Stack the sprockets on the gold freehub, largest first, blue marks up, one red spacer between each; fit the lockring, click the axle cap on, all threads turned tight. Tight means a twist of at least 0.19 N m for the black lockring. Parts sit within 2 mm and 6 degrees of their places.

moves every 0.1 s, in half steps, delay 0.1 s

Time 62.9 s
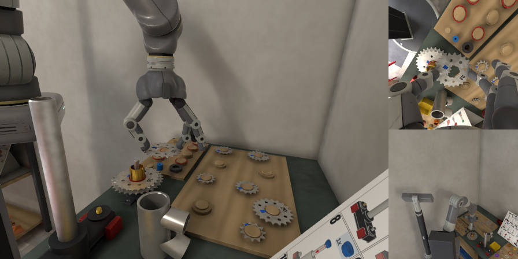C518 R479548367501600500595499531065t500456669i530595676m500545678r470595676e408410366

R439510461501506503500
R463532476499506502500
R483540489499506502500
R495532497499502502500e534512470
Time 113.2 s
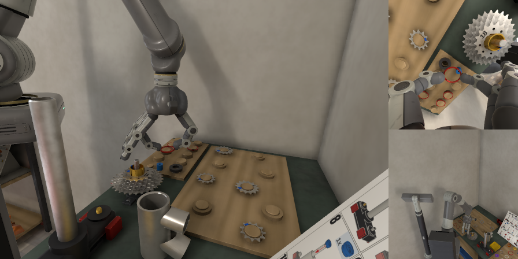C518 R481558380501600500403501476032t500470658i530610668m500525660r470611667e415412386

R445476421
R449492425
R465518447
R479538471499498502500
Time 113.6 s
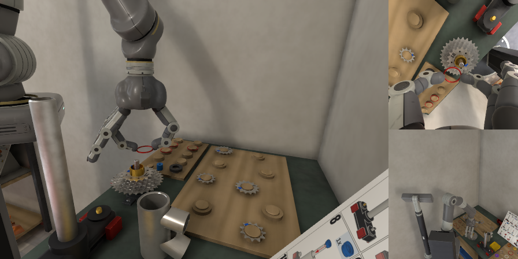C518 R469552363501600500403501475032t500470658i530610668m500525660r470611667e404409379

R490540488
R497530494500500500500
R496516498
hold
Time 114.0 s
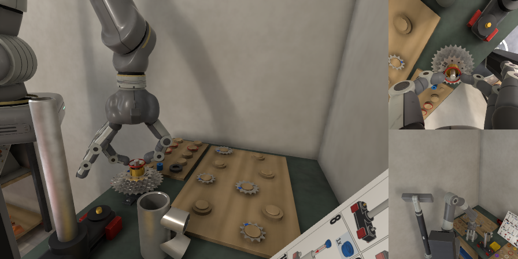C518 R467559359500600500403500474032t500470658i530610668m500525660r470611667e410410379

hold
hold
R498504499499500502500
R498506499498500504500
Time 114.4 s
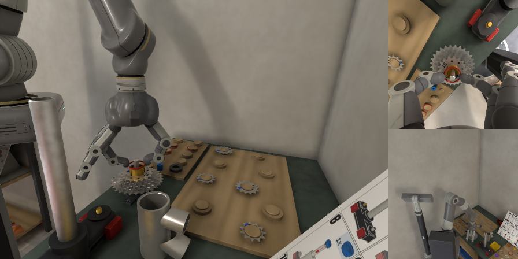C518 R467560359500600500403500474032t500470658i530610668m500525660r470611667e410410379

hold
R498504499
R498506499
R498508499
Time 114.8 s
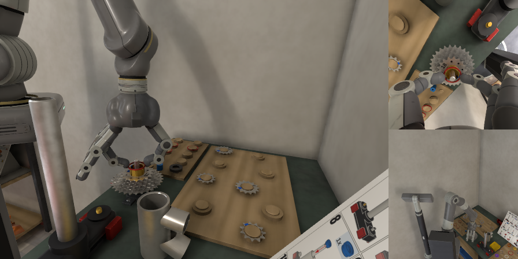C518 R467560359498600499403498474032t500470658i530610668m500525660r470611667e412411379

R498506499
hold
hold
R498506499
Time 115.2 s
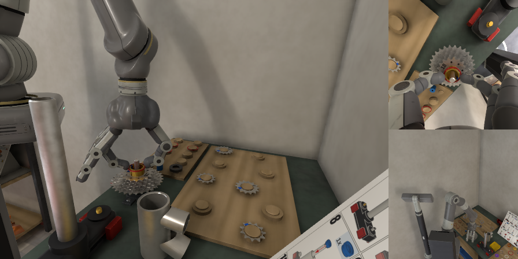C518 R467561359498600499403498474032t500470658i530610668m500525660r470611667e413411379

R498512499
R498516499
R500514500
R498510499
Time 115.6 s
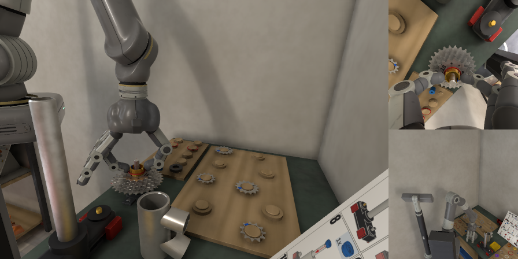C518 R467564359498600499403498474032t500470658i530610668m500525660r470611667e415412379

R498506499
R498504499t500501500m500499500
Rt500499500m500501500
Rt500497500m500502500
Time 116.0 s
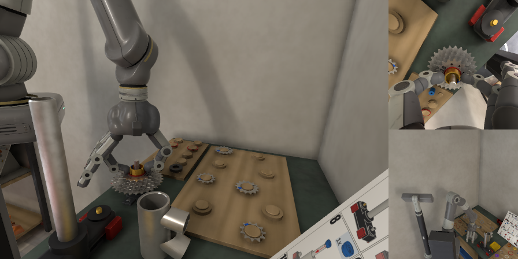C518 R467565359498600499403498474032t500470658i530610668m500525660r470611667e416412380

Rt500496500m500504500
Rt500495500m500504500
Rt500498500i500505496m500504500r500505497
Ri500510493m500503500r500509494
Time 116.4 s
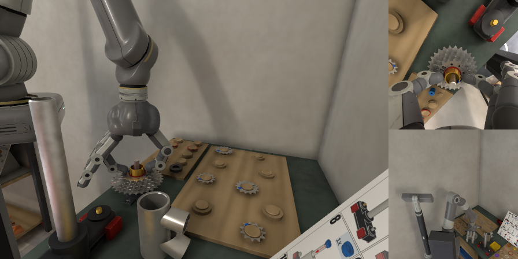C518 R467565359498600499403498474040t500466658i530610668m500529660r470611667e416412380

R498498499t500497502i500511492m500507503r500510492
R498484499t500493507i500508494m500509507r500508494
R498468499500498500500i500505496r500505495
R498456499502486501500t500496505
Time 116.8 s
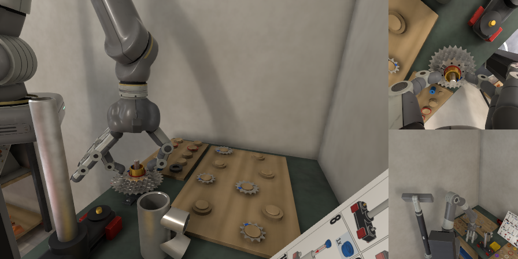C518 R467562359498600499403498474053t500461662i530622659m500538665r470623659e414412379

R502452501503474499500r500500499
R510458510501468498500r500503497
R520470522501466498500r500503497
R531486532501464498500t500500499r500503497
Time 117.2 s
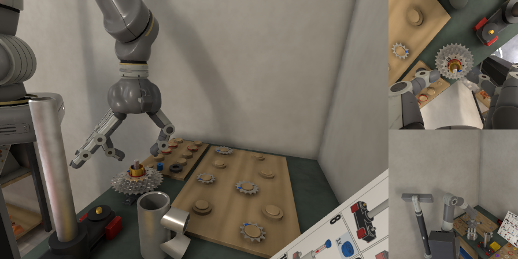C518 R468552361499600500410499455058t500459666i530624657m500540667r470619662e405409378

R536498535501464498500
R535504537501466498500r500507494
R537506538502466496500r500507494
R535510537502466496500r500505496
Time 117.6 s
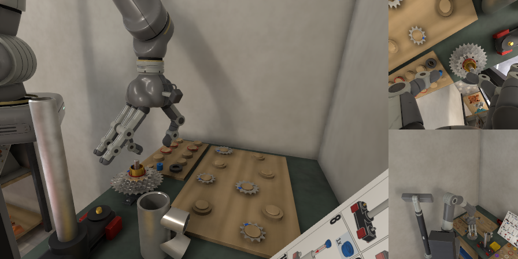C518 R477551369500600500426500433058t500459665i530624657m500540667r470620661e407410380

R536510535502466496500r500503497
R536510535502466496500r500501499e539514503
R536508535502466496500r500502498
R536508535502466496500
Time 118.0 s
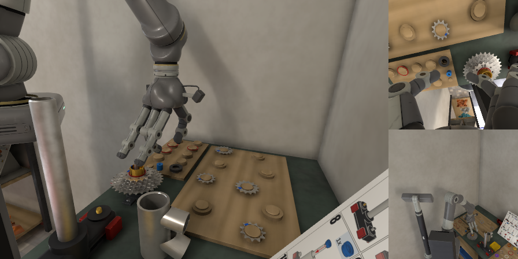C518 R485553377502600501446502416058t500459665i530624657m500540667r470623659e413412381

R536510535500466496500
R536512535500466496500
R536510535500466496500
R536510535500466496500
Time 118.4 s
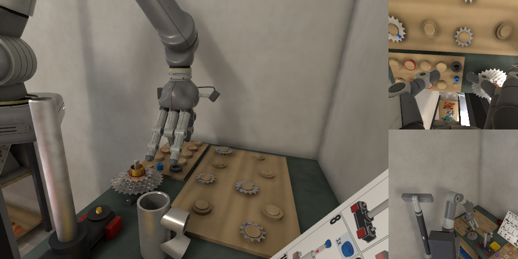C518 R494555385504600502471503404058t500459665i530624657m500540667r470623659e420414383

R535510537500466496500
R535510537500466496500
R533510536500466496500
R534510534500466496500
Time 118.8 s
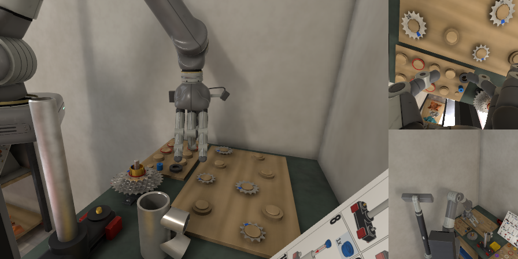C518 R502557393506600503497503400058t500459665i530624657m500540667r470623659e426417385

R536510535500466496500
R536510535500466496500
R536510535500466496500
R534510534498466495500
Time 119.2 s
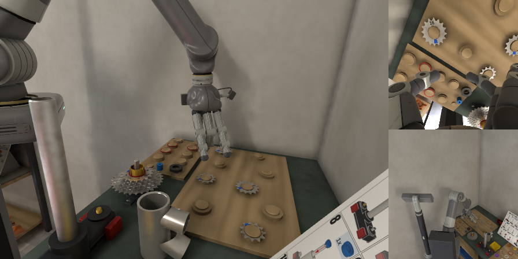C518 R510559402507600504524502403058t500459665i530624657m500540667r470623659e432421386

R536510535498468495500
R541512542499472497500
R547514548499480497500
R549516549499490497500
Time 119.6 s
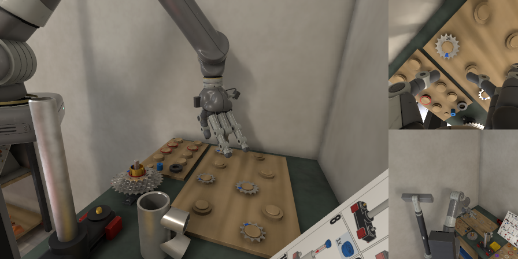C518 R520562410508600505546500411058t500459665i530624657m500540667r470623659e439426388

R544520546
R531528530
R517532516e535534507
R504520505e523522499
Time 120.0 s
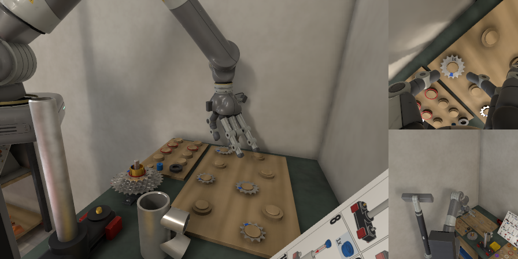C518 R528567419509600504548500413058t500459665i530624657m500540667r470623659e447434393

Re513512500
hold
R498500499
R499502497
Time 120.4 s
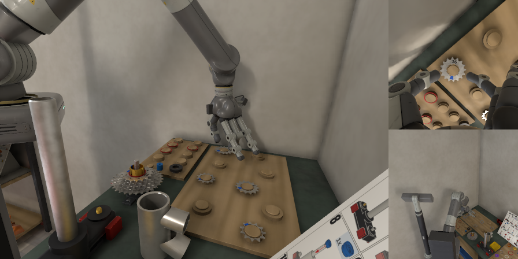C518 R529569419509599505548500412058t500459665i530624657m500540667r470623659e449435392

R499512497
R500524500
R500526500
R500518500
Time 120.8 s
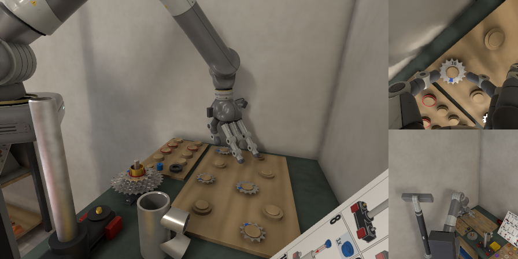C518 R529572419509599505548500412058t500459665i530624657m500540667r470623659e450436393

R498508499
R498506499
hold
hold
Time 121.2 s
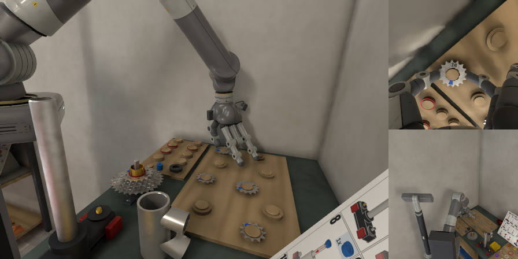C518 R529574419509599505548500412058t500459665i530624657m500540667r470623659e451438393

Rt500501500m500498500r500502498
Rt500504499i500498501m500493499r500500499
Ri500496503r500498502
R496502498i500495504r500497502
R496500498r500498501
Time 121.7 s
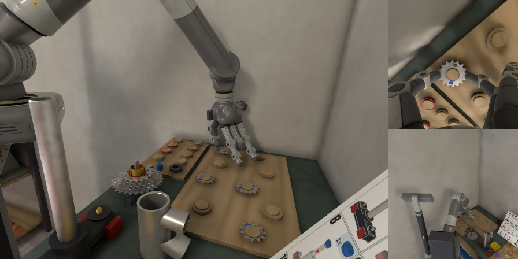C518 R529573419509599505548500412054t500460664i530618663m500537667r470619662e451438393

Ri500501499m500496499r500499501
R498500499m500496499
R498500499t500503499i500502499m500496498r500502498
R496498498i500501499m500495498r500499500
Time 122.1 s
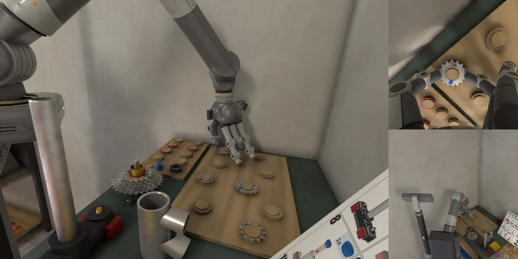C518 R529573419509599505548500412050t500462664i530613666m500535666r470616665e451437393

R496494498t500504498i500500499m500494497r500498502
R496490498t500505498i500497502m500493497r500493505
R494478494t500506498i500493505m500492497r500492505
R485466485502504501500i500492505m500491497
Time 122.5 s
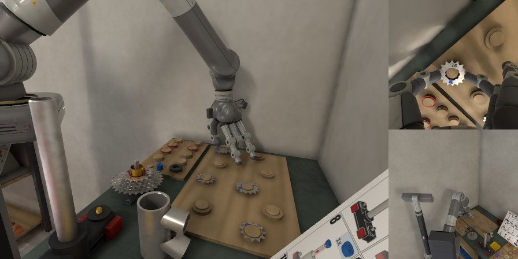C518 R529571419509599505548500412050t500462663i530613667m500535665r470611668e450437393

R467462469501512503500t500506498i500493505r500494504
R449468450501518503500i500495503m500491496r500492504
R437474439501520503500
R430478431500520504500
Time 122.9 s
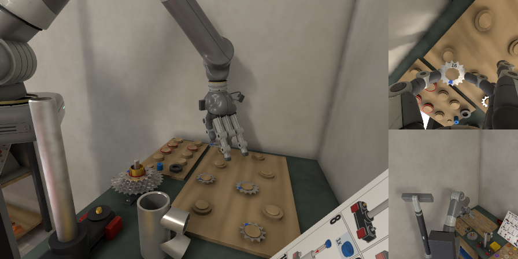C518 R521564411509600505539501408050t500461663i530604673m500535665r470601673e443429390

R430478431500520504500t500507497i500498501r500495502
R429480433500522504500
R427480432499520506500
R428480430499520506500i500498501
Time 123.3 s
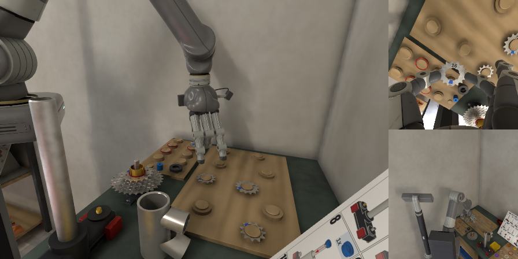C518 R505559396507600504524502403050t500462663i530602674m500535665r470596676e431420384

R430480431500520504500
R430480431498520504500
R430480431498520504500
R430480431498520504500i500498501
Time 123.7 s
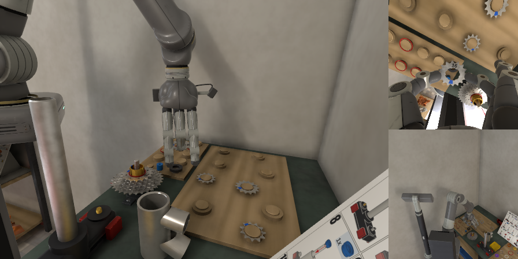C518 R490554381505600502508502400050t500462663i530601674m500535665r470595676e418413380

R428482430499520506500
R430484431499520506500
R435492434498520504500
R442504442498520504500
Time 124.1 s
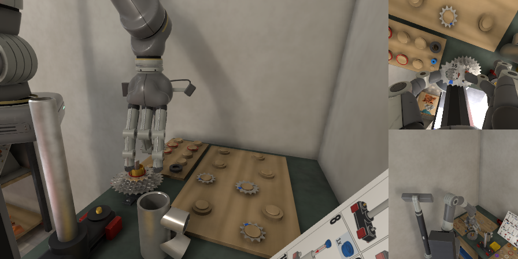C518 R475550366503600502493502400051t500462663i530599675m500535665r470595676e406409377

R460524461497520505500
R479540480498518504500
R493540492499510502500
R497526496
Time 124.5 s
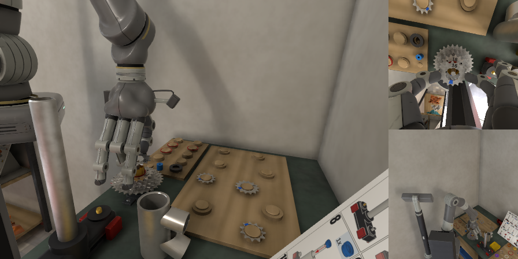C518 R467556359500600501479501402051t500462663i530599675m500535665r470595676e405409375

R498514499
hold
hold
hold
R501502498502498510500
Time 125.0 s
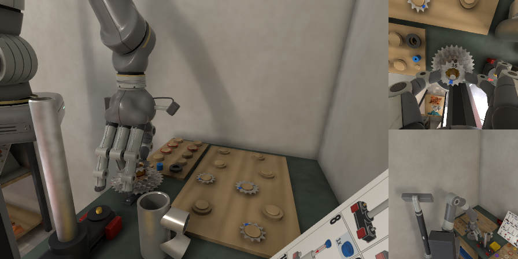C518 R467558359500600500478501402051t500462663i530599675m500535665r470595676e408410375

R505504498503494515500
R505508498503496511500
R498508499
R494504499498500499500
